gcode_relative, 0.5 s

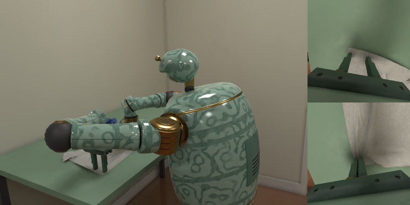R 472 -70 13, 0 -1 -100, 97 26 0, 2. L 455 191 14, -1 0 -100, 100 1 -1, 42. Base. Camera -308 953 548, 52 -82 -24, -85 -52 -5

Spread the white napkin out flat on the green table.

T1 G91 G1 X-3.6 Y-1.8 Z2.1 A0.1 B0.0 C-5.1 S0.7
T2 G91 G1 X-0.6 Y22.0 Z-0.1
